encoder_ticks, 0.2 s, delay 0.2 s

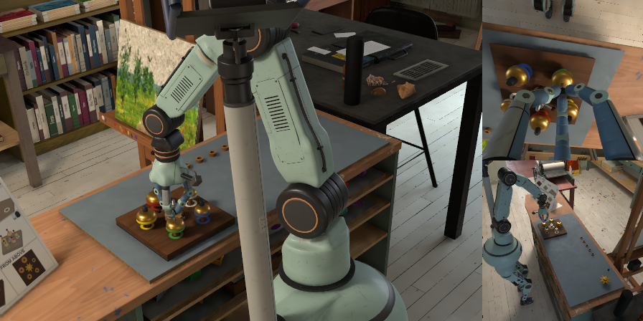R joints -16 8 126 -3 39 -51, 348 101 1010, 0 0 -100, 36 93 0, 10, tips 0 -12 146, 12 7 146, -12 6 147. Torso joints 302. Base. Camera -742 841 1877, 65 -58 -49, -68 -73 -3
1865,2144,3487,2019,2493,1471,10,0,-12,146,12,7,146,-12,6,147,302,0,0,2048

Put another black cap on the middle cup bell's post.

1866,2145,3493,2019,2486,1471,0,0,-8,144,6,4,143,-6,3,144,302,0,0,2048
